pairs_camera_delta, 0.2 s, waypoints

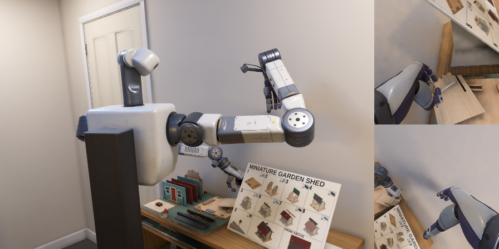R 347 -67 1315, 7 99 15, 38 -17 91, 96, tips 15 -12 123, 21 106 124, 4 106 125, -13 107 122, -28 104 102. L 249 333 1550, 9 99 14, -95 4 30, 9, tips 17 -30 106, 18 -64 108, 7 -43 74, -10 -40 66, -21 -39 59. Base. Camera 668, -7 -99 -15

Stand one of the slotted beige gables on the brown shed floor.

R: position x=+1 y=+0 z=+1 | L: position x=+2 y=+31 z=+7 grip=+1 thumb thumb_x=+0 thumb_y=+0 thumb_z=+0 index index_x=+0 index_y=+1 index_z=+0 middle middle_x=+0 middle_y=+0 middle_z=+0 little little_x=+0 little_y=+0 little_z=-2 | base forward=+0 left=+0 turn_left=+0.0
